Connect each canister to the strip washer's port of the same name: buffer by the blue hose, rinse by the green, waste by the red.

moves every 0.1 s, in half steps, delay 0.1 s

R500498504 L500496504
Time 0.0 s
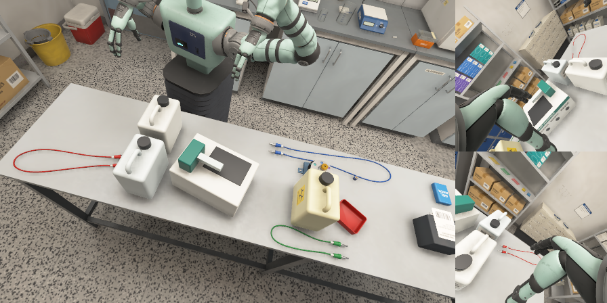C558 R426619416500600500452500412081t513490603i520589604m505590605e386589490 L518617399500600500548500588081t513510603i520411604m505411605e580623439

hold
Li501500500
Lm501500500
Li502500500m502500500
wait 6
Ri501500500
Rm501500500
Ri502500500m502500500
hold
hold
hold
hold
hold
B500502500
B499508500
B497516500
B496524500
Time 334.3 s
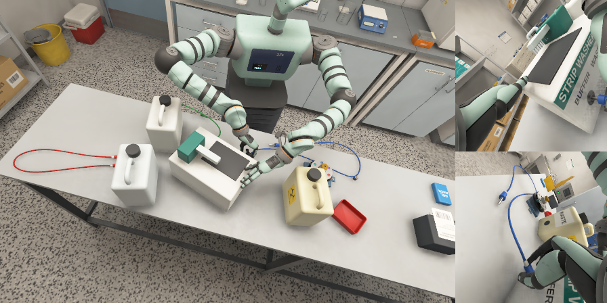C558 R535700368488596473591500458011t513523604i512556605m506537562e457630418 L542687339486599490581517556023t547413562i522383586m504371585e621648406

Ri501497500 Li500497496
Ri501496500
Li500501500
hold
Ri500495499 Li500497497
hold
Li500496495
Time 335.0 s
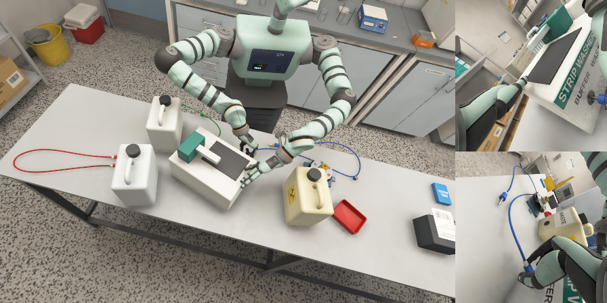C558 R534700369488596473591500458011t513523604i513557606m506537562e456629418 L542687339486599490581517556023t547413562i522383586m504371585e621648406

Ri501495499 Li500500499
hold
Li500501500
Li501497496
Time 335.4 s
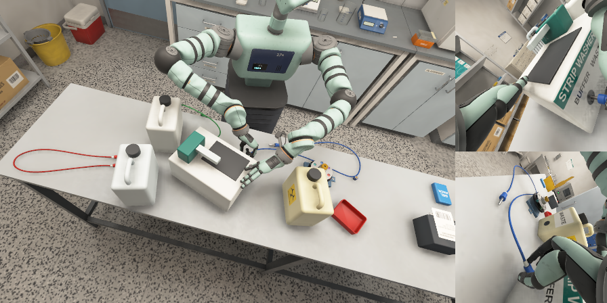C558 R534700369488596473591500458011t513523604i513556606m506537562e456629418 L542687339486599490581517556024t547413562i522382585m504371585e621648406

Ri501495498
Li501496495
R504498502500504502500 L498496502500508500500
R508500503502510502500i500495499 L488496499498522500500i500498497
R508498503502512500500 L486496498498526500500i500501500
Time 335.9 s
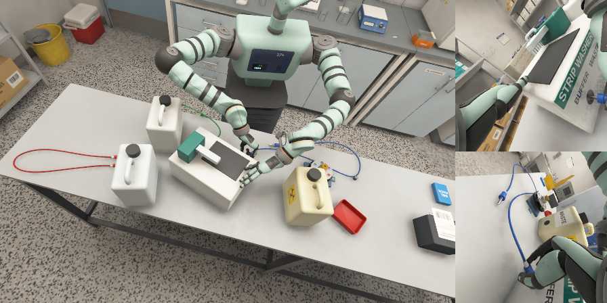C558 R535700369487596474590501456010t513523605i513554605m506537562e457629418 L541686339485599491584517552024t547413562i522381584m504371585e620648406

R507496505 L494498501
R505498507i500499500 L500498504500504500500i500498498
R503496506i500501500 Li502496495
Ri499503501 Li502496495
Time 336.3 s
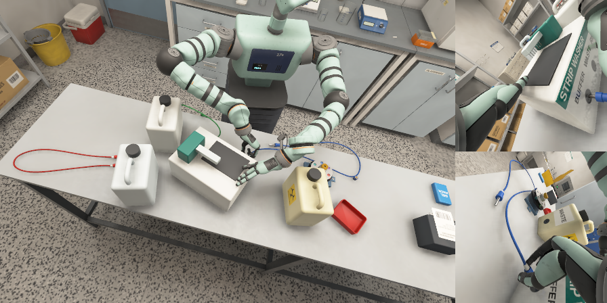C558 R536700369486596475588501452009t513523605i513552604m506537562e458630416 L540687338484598492588517544024t547413562i521382585m504371585e615651406

Ri499503501 Li503497495
Ri500503501
Li503497495
Ri500501500 Li503498495
Rt500501500i500499500 Li502498495
